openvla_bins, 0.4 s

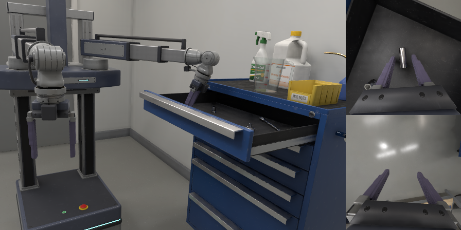R -307 97 718, -6 97 25, 97 0 23, 80. L 66 -33 1243, -37 84 39, 48 -19 86, 46. Camera 1148, 6 -97 -25

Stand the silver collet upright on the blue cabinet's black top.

128 128 128 128 128 128 255 128 128 128 128 128 128 20
